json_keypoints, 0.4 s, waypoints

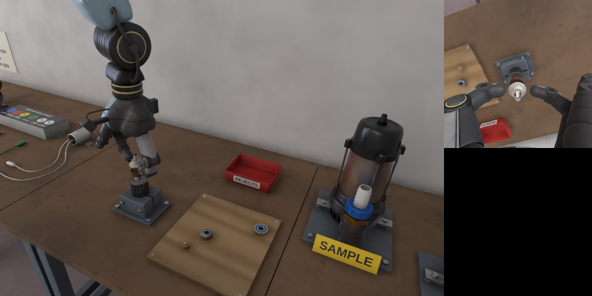R 491 -102 889, 1 5 -100, 29 96 5, 44, tips 0 -35 158, 30 123 159, 0 33 160, -30 122 159. Camera 83 -557 1274, 76 42 -50, 50 -87 3
{"arm": {"points": [489.5, -107.9, 1009.3, 481.8, -133.1, 887.9, 500.5, -71.7, 891.0], "thumb": [0.0, -35.0, 157.8], "index": [30.3, 122.5, 159.0], "middle": [0.0, 32.5, 160.3], "ring": [-30.3, 122.4, 159.1]}}

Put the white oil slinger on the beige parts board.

{"arm": {"points": [489.7, -107.9, 1009.1, 483.7, -127.9, 888.0, 499.2, -76.9, 890.6], "thumb": [0.0, -28.0, 157.8], "index": [30.3, 124.5, 157.0], "middle": [0.0, 27.5, 160.3], "ring": [-30.3, 124.3, 157.1]}}
